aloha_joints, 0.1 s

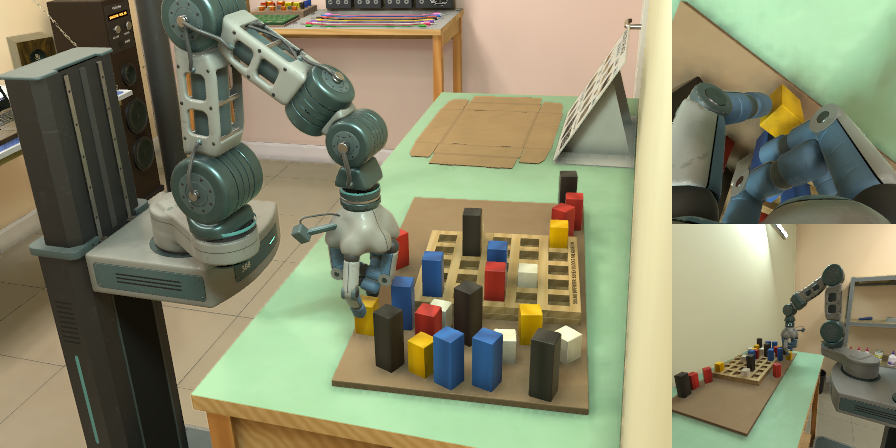R joints 37 -30 -4 136 0 48 -95, 444 -131 921, 0 0 -100, 3 100 0, 38, tips 0 -28 158, -15 0 128, 0 29 158, 23 0 97. Torso joints 573. Base. Camera 803 -1114 1536, -34 84 -42, 94 35 -7
[0.654, -0.532, -0.063, 2.374, -0.005, 0.834, -1.656, 0.24, 0.000, -0.028, 0.158, -0.015, 0.000, 0.128, 0.000, 0.029, 0.158, 0.023, 0.000, 0.097, 0.573, 0.000, 0.000, 0.000]

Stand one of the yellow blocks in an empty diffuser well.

[0.655, -0.534, -0.055, 2.383, -0.005, 0.816, -1.664, 0.24, 0.000, -0.028, 0.158, -0.017, 0.000, 0.126, 0.000, 0.029, 0.158, 0.023, 0.000, 0.099, 0.573, 0.000, 0.000, 0.001]
